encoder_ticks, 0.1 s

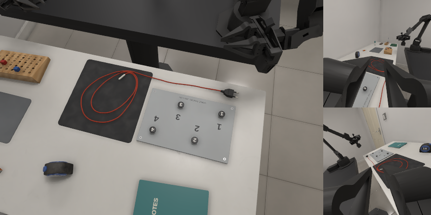R joints 31 -15 150 123 48 41, 294 -184 1013, 34 92 -19, 93 -36 -7, 20. L joints -28 -9 142 83 92 33, 338 388 1046, 36 -93 -7, -91 -33 -24, 26. Camera 707 329 1467, -35 -12 -93, -26 97 -3
2397,1880,3755,3449,2592,2516,20,1733,1949,3663,2988,3098,2419,26

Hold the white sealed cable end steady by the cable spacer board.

2428,1935,3669,3338,2525,2562,21,1785,1998,3612,2961,3034,2442,25
